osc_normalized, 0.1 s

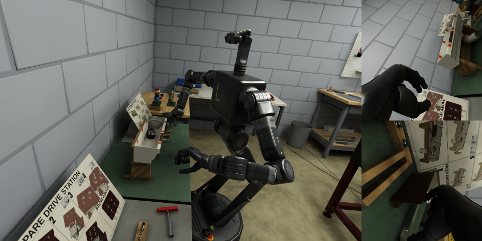R 249 -591 33, -16 -62 -77, 97 -25 0, 57, tips 15 -2 125, 15 96 126, 6 44 74, -10 41 65, -22 39 59. L 417 378 302, 64 -30 -71, -15 85 -50, 22, tips 15 -28 125, 24 -65 126, 6 -65 126, -10 -40 66, -22 -39 59. Base. Camera 637 971 772, -30 -87 -40, -95 28 9

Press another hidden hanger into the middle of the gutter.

[0.002, -0.005, -0.018, 0.000, 0.000, 0.000, -0.18, 0.000, 0.000, 0.000, 0.000, 0.000, 0.000, 0.000, 0.000, 0.000, 0.000, 0.000, 0.000, 0.000, 0.000, 0.000, 0.002, -0.001, 0.000, 0.000, 0.000, 0.000, 0.54, 0.000, 0.000, 0.000, 0.000, 0.000, 0.000, 0.000, 0.000, 0.000, 0.000, 0.000, 0.000, 0.000, 0.000, 0.000, 0.000, 0.000, 0.000]
